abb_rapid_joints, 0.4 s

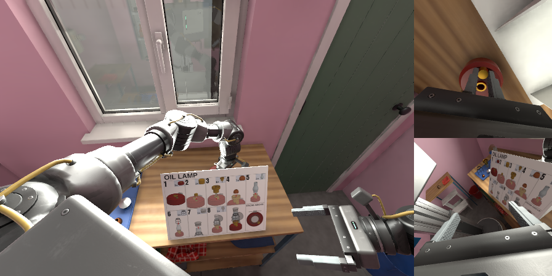R joints 53 46 -50 130 -63 18 -100, 347 -91 1136, -26 81 -53, 96 15 -24, 110. L joints 72 12 -105 50 -65 -2 -155, 604 193 852, 0 0 -100, -97 25 0, 21. Torso joints 874. Base. Camera 122 39 1575, 64 35 -68, 48 -88 0
T_ROB_R: MoveAbsJ [53.1,46.1,-50.4,130.2,-63.5,17.8,-100.3], vmax, fine, tool0;
T_ROB_R: g_MoveTo 110.0;
T_ROB_L: MoveAbsJ [72.3,11.9,-104.7,50.0,-64.9,-2.0,-154.7], vmax, fine, tool0;
T_ROB_L: g_MoveTo 21.4;
Set_torso [873.6];
Set_base [0.0,0.0,0.0];

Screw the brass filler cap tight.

T_ROB_L: MoveAbsJ [72.3,12.0,-104.8,50.3,-64.8,-2.0,-155.1], vmax, fine, tool0;
T_ROB_L: g_MoveTo 31.4;
